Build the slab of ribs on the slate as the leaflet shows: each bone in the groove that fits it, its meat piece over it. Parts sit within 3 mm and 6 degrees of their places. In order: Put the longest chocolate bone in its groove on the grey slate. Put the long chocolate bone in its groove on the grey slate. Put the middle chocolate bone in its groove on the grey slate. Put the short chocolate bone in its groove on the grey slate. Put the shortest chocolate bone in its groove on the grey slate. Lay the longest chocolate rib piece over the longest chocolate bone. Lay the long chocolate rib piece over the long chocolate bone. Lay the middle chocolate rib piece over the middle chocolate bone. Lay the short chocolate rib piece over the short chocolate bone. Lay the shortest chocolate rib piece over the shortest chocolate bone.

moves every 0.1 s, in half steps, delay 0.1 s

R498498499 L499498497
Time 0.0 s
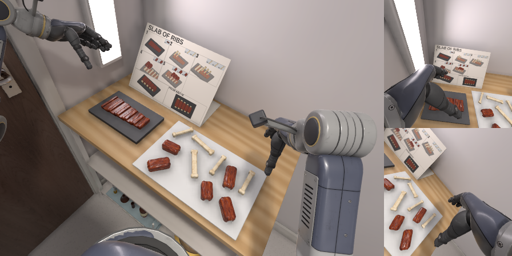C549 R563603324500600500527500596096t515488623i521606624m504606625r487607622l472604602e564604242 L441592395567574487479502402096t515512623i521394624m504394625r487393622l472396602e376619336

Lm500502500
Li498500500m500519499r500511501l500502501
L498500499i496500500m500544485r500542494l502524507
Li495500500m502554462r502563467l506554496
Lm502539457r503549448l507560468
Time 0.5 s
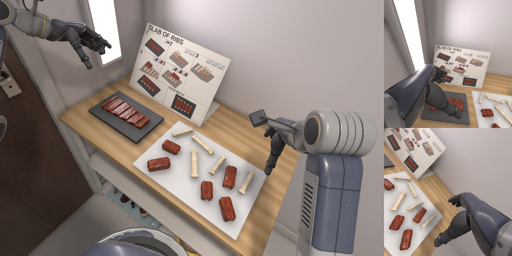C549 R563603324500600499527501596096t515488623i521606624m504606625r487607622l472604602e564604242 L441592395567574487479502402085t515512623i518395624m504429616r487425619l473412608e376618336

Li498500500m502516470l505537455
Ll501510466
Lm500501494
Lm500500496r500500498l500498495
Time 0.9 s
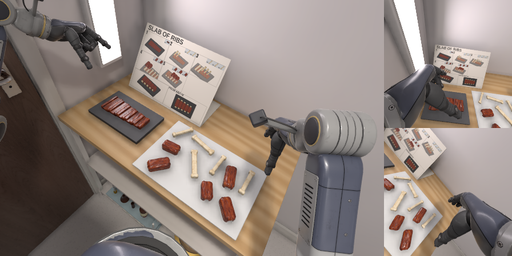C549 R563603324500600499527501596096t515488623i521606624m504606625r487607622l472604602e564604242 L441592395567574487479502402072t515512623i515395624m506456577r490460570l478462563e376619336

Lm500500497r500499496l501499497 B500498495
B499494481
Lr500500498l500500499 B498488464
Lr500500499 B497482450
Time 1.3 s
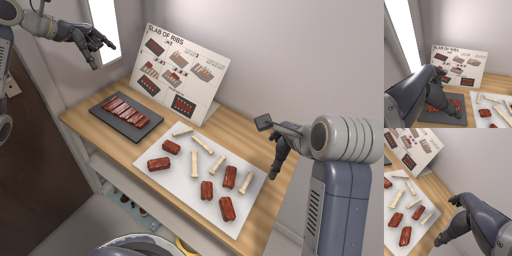C549 R569603316500600499533501595096t515488623i521606624m504606625r487607622l472604602e567604234 L451592394566573483474502403072t515512623i515394624m506456574r490460567l479461560e384619339

B496478441
B496478437
B496479439
B497481446
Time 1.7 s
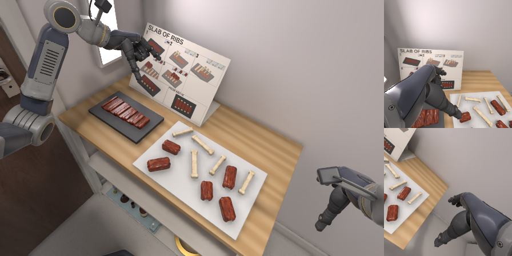C549 R590603285499600500550501587096t515488623i521606624m504606625r487607622l472604602e571604206 L489592384561574472456502410072t515512623i515394624m506456574r490460566l479461560e411619343

B498486459
B499492476
hold
hold
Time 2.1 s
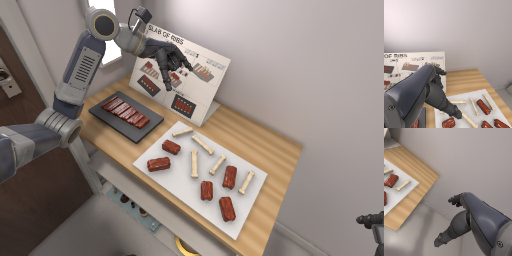C549 R597603270499600500557500582096t515488623i521606624m504606625r487607622l472604602e571604193 L504592377559574467449502414072t515512623i515394624m506456574r490460566l479461560e423618343

hold
hold
hold
R500500496 L500498496
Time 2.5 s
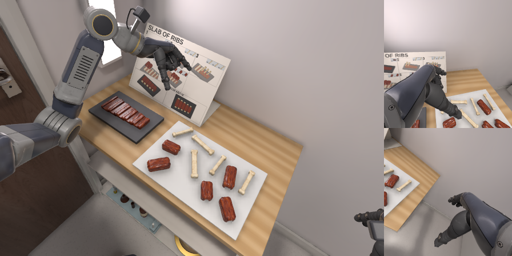C549 R596603271500600500556501583096t515488623i521606624m504606625r487607622l472604602e571604193 L503592378559574467449502414072t515512623i515394624m506456574r490460566l479461560e423619343

hold
hold
L502500496500504500500t500498501i500502501
L506500492501508503500t500490502i500510502
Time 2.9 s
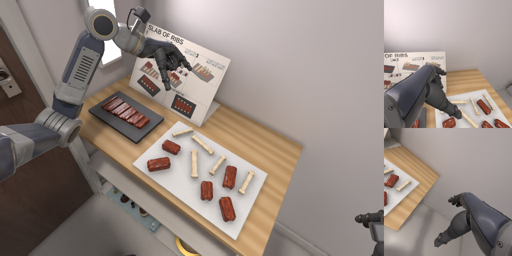C549 R596603271500600500556501583096t515488623i521606624m504606625r487607622l472604602e571604193 L503592377559574466448502414071t515512623i515395624m506456574r490460566l479461560e423618343

L513502486505518504500t500488501i500512501
L518504484506526505500t500487501i500510500
L522508479506532507500i500506499
L524514476508536508500i500509499
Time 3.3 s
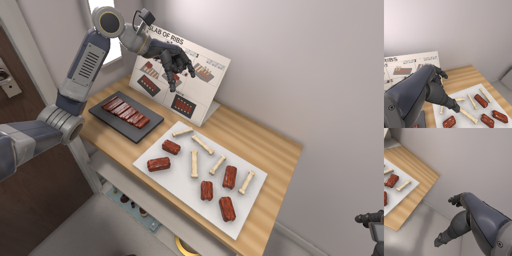C549 R596603271500600500556501583096t515488623i521606624m504606625r487607622l472604602e571604193 L507594374548577459433502425048t515496626i515410626m506456574r490460566l479461560e426616345

L527518475508536506500t500497498i500511500
L527522475508536506500t500493499i500511500
L527530475508536506500t500490500i500512500
L527538475509536504500t500489500i500506500
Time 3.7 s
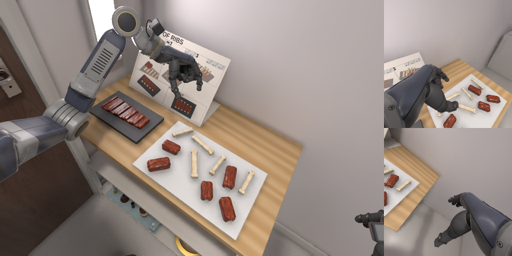C549 R596603271500600500556501583096t515488623i521606624m504606625r487607622l472604602e571604193 L513599368532582453415502447035t515490624i515423626m506456574r490460566l479461560e431613345

L525546474511536505500t500490500i500505500
L525554474511536505500t500491500i500503500
L525566474510534502500t500495499i500510498m500500499r500500499l500500499
L524580476511534500500t500499500i500502500m501500500r499500500l501500500
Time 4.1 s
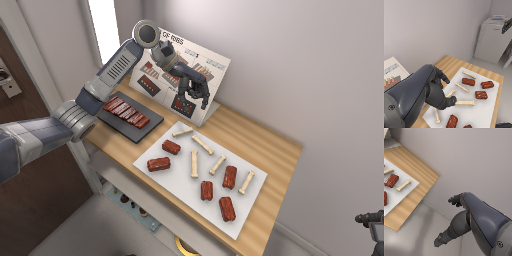C549 R596603271500600500556501583096t515488623i521606624m504606625r487607622l472604602e571604193 L518610363518586453405503470022t515479625i516428626m506456574r490460566l479461560e434614345

L521594477511532500500t500494499i500506499m500500499r500500499
L517600481508528501500t501482496i502515496m500500497r500500497l500500498e507522484
L513604486506524501500t500499500i500497500m500500501r500500501l500501500e503522484
L509604491507518499500m500500502r500500501l500500501
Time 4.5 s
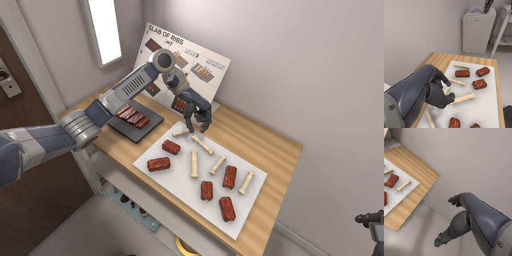C549 R596603271500600500556501583096t515488623i521606624m504606625r487607622l472604602e571604193 L522631359506590456400503493004t516468622i517441623m506456572r490460564l479461558e437619341

L503598493504510500500i498489502
L500586496503504499500
L499562497501502498500
L498538499t500501500
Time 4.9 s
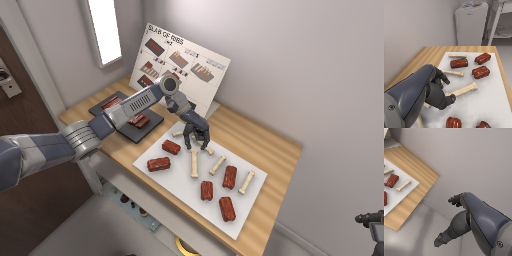C549 R596603271500600500556501583096t515488623i521606624m504606625r487607622l472604602e571604193 L523652358503591458400504500018t515476624i515430625m506456574r490460566l479461560e437625336

L498516499
hold
hold
hold
hold
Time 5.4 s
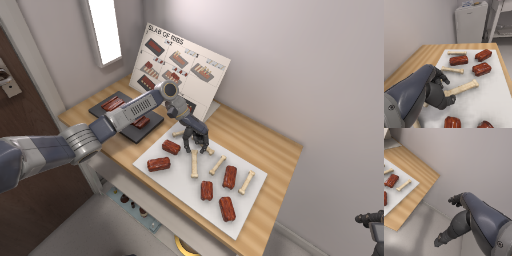C549 R596603271500600500556501583096t515488623i521606624m504606625r487607622l472604602e571604193 L524655358503591458400504501019t515477624i515430625m506456574r490460566l479461560e437626335

hold
L496498498
L496496498
hold
L496498500
hold
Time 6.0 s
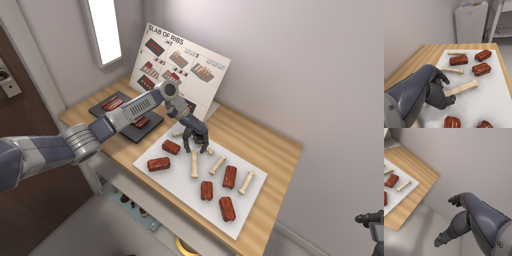C549 R596603271500600500556501583096t515488623i521606624m504606625r487607622l472604602e571604193 L523655357503591458400504501019t515477624i515430625m506456574r490460566l479461560e437626335

hold
L498506499
L501514498
L501524498
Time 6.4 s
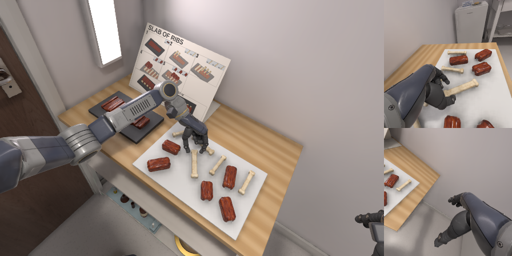C549 R596603271500600500556501583096t515488623i521606624m504606625r487607622l472604602e571604193 L523657357503591458400504501019t515477624i515430625m506456574r490460566l479461560e437627334

L498530499
L498526499
L498516499
L496506498
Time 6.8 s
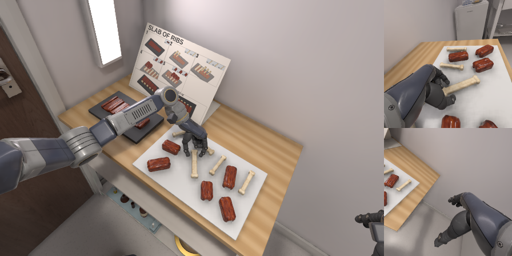C549 R596603271500600500556501583096t515488623i521606624m504606625r487607622l472604602e571604193 L524662357503591458400504501019t515477624i515429625m506456574r490460566l479461560e437628333

hold
hold
Lt500497500i500503500
Lt500496500i500504500
Lt500496500
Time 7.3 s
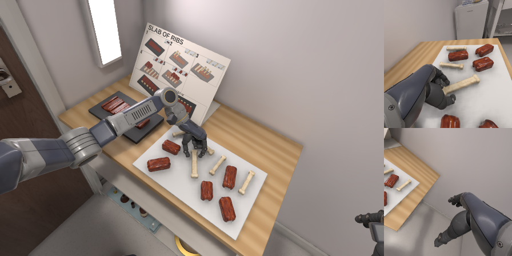C549 R596603271500600500556501583096t515488623i521606624m504606625r487607622l472604602e571604193 L524662357503591458400504501015t515474624i515432625m506456574r490460566l479461560e437628333

Lt500496500i500504500
Lt500497500i500504500
Lt500497500i500504500
Lt499497500i500504500
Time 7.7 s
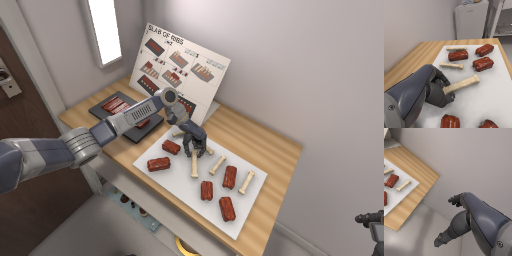C549 R596603271500600500556501583096t515488623i521606624m504606625r487607622l472604602e571604193 L524662357503591458400504501009t515470624i515436625m506456574r490460566l479461560e437628333

L498500499t500497500i501504500
Lt500501500i500501500
Lt501493498i501507498m500500499r500500499l500500499
Lt501485495i502514495m500500497r500500497l500500497
Lt502481494i503519493l501500497
Lm500500497r500500497
Lt502482494m500500497r500500497l501499497
Lm500500497
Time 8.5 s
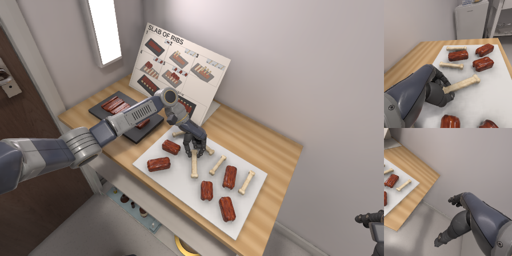C549 R596603271500600500556501583096t515488623i521606624m504606625r487607622l472604602e571604193 L524663357503591458400504501006t515468624i515439625m507456570r490460562l479460556e437628333

Lm500500497r500500497l500500498
Lm500500497r500500497l500500498
L498496499
L498484499m500500497r500499498l500499498
L495470502500498500500
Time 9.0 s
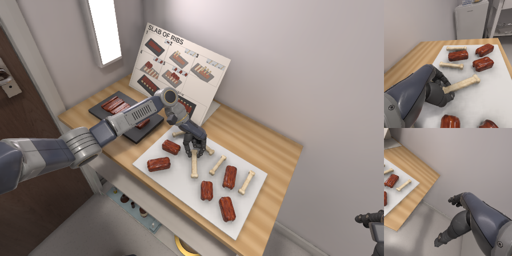C549 R596603271500600500556501583096t515488623i521606624m504606625r487607622l472604602e571604193 L524662357503591458400504501006t515468624i515439625m507456567r490460558l479460553e437628333

L481458509502492501500m500500497r500499498l500499498
L467452514500482500500
L457458518500472500500e458514496
L451468522500466500500m500499499r499498499
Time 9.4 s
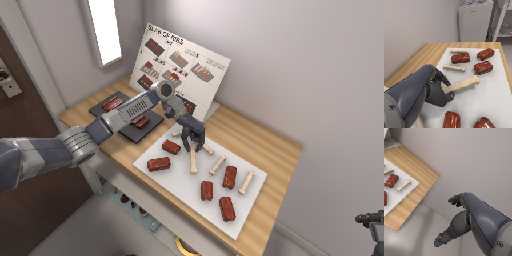C549 R596603271500600500556501583096t515488623i521606624m504606625r487607622l472604602e571604193 L519653360507591459401503491006t515468624i515439625m507456563r490459556l478459551e431629333

L448476523500464500500
L448480523500462500500
L447484525500462500500
L447486525502462501500
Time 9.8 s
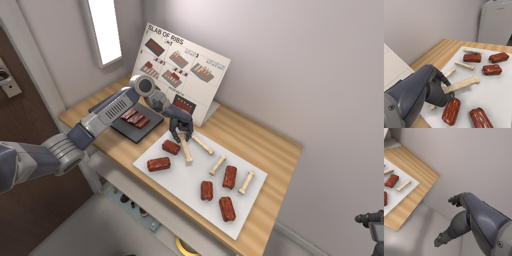C549 R596603271500600500556501583096t515488623i521606624m504606625r487607622l472604602e571604193 L509648365519591463407504463006t515468624i515439625m507455563r490457556l478459551e422635327

L447486525502462501500
L447488525500464500500
L446490524500464500500
L446490524501462503500
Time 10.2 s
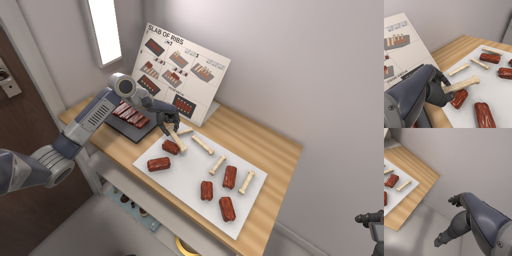C549 R596603271500600500556501583096t515488623i521606624m504606625r487607622l472604602e571604193 L498646371528591470422504438006t515468624i515439625m507455563r490457556l478459551e417640321

L446492524501462503500
L447494525500462500500
L447494525500462500500
L446494524501464503500
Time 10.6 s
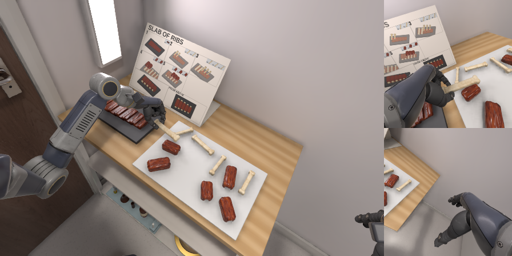C549 R596603271500600500556501583096t515488623i521606624m504606625r487607622l472604602e571604193 L486644378535591480444504417006t515468624i515439625m507455563r490457556l478459551e415643315

L446496524501464503500
L447496525500462500500
L448496523500462500500e491504485
L447498525501462503500
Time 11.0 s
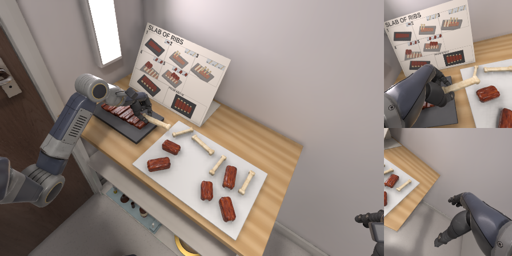C549 R596603271500600500556501583096t515488623i521606624m504606625r487607622l472604602e571604193 L475643384539592491470503405006t515468624i515439625m507455563r490457556l478459551e413645310

L447500525499462502500
L450498524500462500500
L450498524502462501500
L450500524501462503500
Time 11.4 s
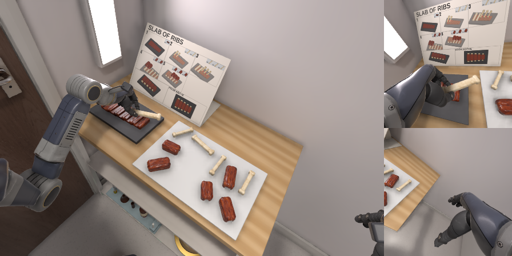C549 R596603271500600500556501583096t515488623i521606624m504606625r487607622l472604602e571604193 L464643390539592503499504400006t515468624i515439625m507455563r490457556l478459551e413646308

L451502522499462502500
L451502522500462500500
L450504524500462500500
L450504524499462502500
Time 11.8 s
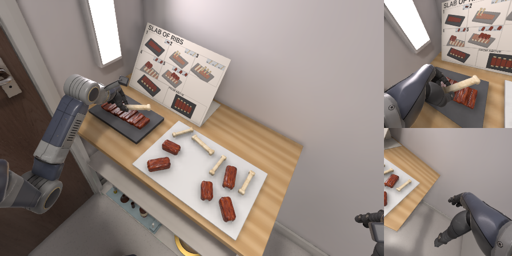C549 R596603271500600500556501583096t515488623i521606624m504606625r487607622l472604602e571604193 L454643395536592512524503403006t515468624i515439625m507455563r490457556l478459551e414646308

L453504523501462503500
L455506522502462501500
L455508522500462500500
L455508522499462502500
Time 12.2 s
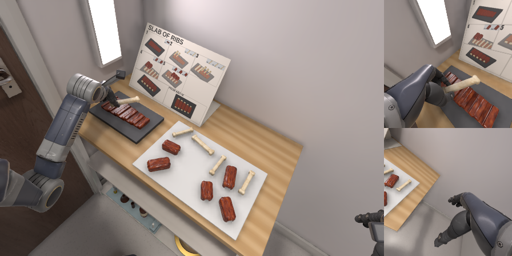C549 R596603271500600500556501583096t515488623i521606624m504606625r487607622l472604602e571604193 L442645401530593524555504416006t515468624i515439625m507455563r490457556l478459551e415645309

L458510521499462502500e498492519
L461512518500462500500
L467514516500464500500
L473518512499470502500
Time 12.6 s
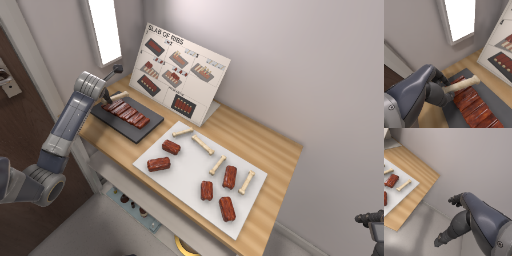C549 R596603271500600500556501583096t515488623i521606624m504606625r487607622l472604602e571604193 L433648406521593530576504435006t515468624i515439625m507455563r490457556l478459551e416644313

L482522507499482502500
L489524504
hold
L498504499
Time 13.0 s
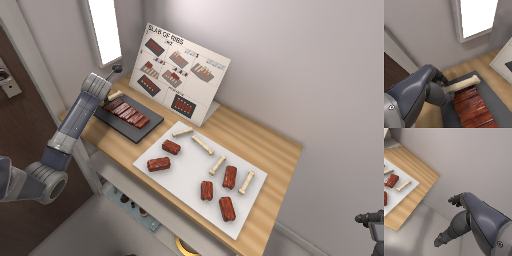C549 R596603271500600500556501583096t515488623i521606624m504606625r487607622l472604602e571604193 L430653408517593532583504444006t515468624i515439625m507455563r490457556l478459551e416644313

hold
hold
hold
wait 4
L499502497503500497500
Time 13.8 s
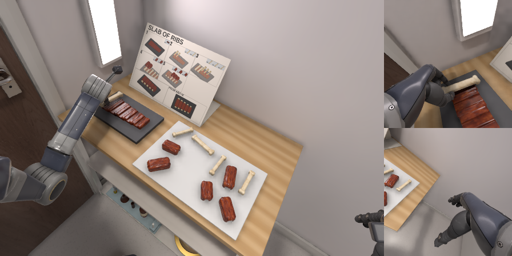C549 R596603271500600500556501583096t515488623i521606624m504606625r487607622l472604602e571604193 L430653408517593532583504444006t515468624i515439625m507455563r490457556l478459551e416644313

L499506497506502496500
L499512497508502497500
L500514496508502497500
L499512497
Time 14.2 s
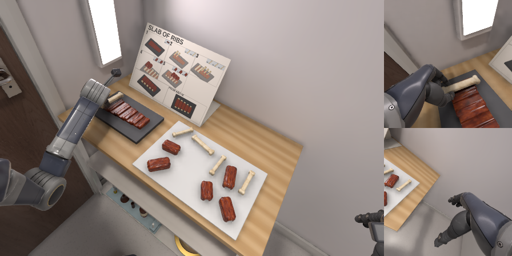C549 R596603271500600500556501583096t515488623i521606624m504606625r487607622l472604602e571604193 L430655408520591536582505443006t515468624i515439625m507455563r490457556l478459551e416646308

L498508499
L498504499
hold
hold
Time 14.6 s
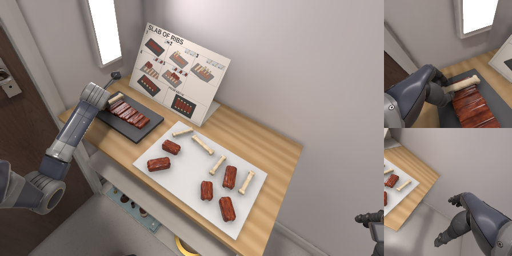C549 R596603271500600500556501583096t515488623i521606624m504606625r487607622l472604602e571604193 L430656408520591537582505443006t516468624i515439625m507455563r490457556l478459551e416646307

Lt501491497i502509497
Lt499500500i500501500
Lt500502500i500499500
Lt500503500i500498500
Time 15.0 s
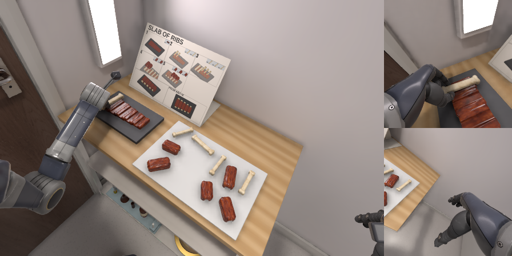C549 R596603271500600500556501583096t515488623i521606624m504606625r487607622l472604602e571604193 L430656408520591537582505443008t516469624i515437625m507455563r490457556l478459551e416646307

Lt500503500i500498499
hold
Lt500503500i500499500
Lt499503500
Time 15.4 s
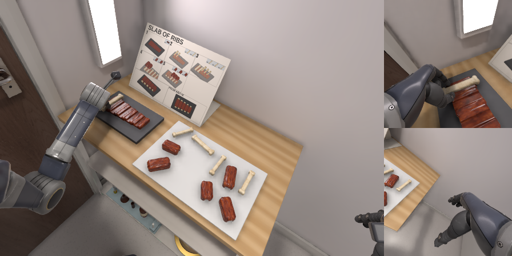C549 R596603271500600500556501583096t515488623i521606624m504606625r487607622l472604602e571604193 L430656408520591537582505443011t516471623i515434625m507455563r490457556l478459551e416646307

L498494499
L498482499t499503501
L509468495500504500500t500501501m500501503r500501502l500501501
L527460488500512500500i500499500m500501507r501503503l500502505
L547462484501522498500m500502507r500502506l500501504
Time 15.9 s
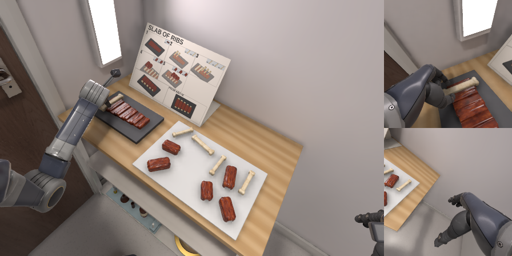C549 R596603271500600500556501583096t515488623i521606624m504606625r487607622l472604602e571604193 L431653407520591536582505442014t515473624i515434625m507455563r490457556l478459551e416646309

L557470480500530500500m499500506r500501504
L563478478500536500500t500501500m499500505l501500502
L567484477500538500500m500500502r500500502e496500500
L569488478501538498500m500500502r500500502
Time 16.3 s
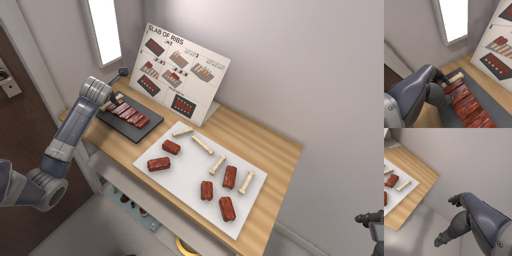C549 R596603271500600500556501583096t515488623i521606624m504606625r487607622l472604602e571604193 L444646403528591531567505426013t515473624i516433625m506457572r490460561l478460555e417646309

L569490478501538498500r500500502l500500502
L570492476498538499500r500500502
L570492476500536500500r500500502l500500502
L569494478501536498500r500500502
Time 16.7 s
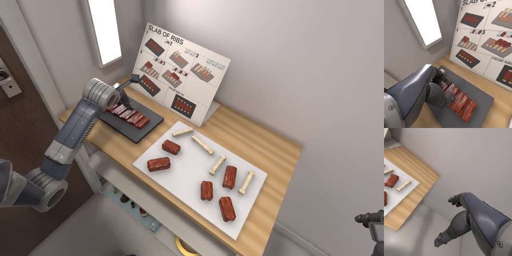C549 R596603271500600500556501583096t515488623i521606624m504606625r487607622l472604602e571604193 L460644398536591522543505410014t515474624i516433625m506457573r490460564l478460558e417646310

L569496478499538497500m500500501
L572498477500538500500l501501501
L572498477500536500500
L572500477501536498500e502490521
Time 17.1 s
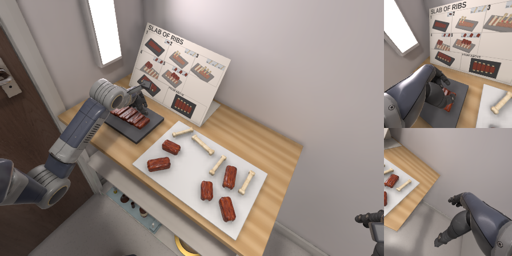C549 R596603271500600500556501583096t515488623i521606624m504606625r487607622l472604602e571604193 L478643392541591510513505401014t515474624i516433625m506457574r490460566l479461559e419644313

L569500478501538498500
L567502477498538499500
L569504478498536499500
L571506479500536500500
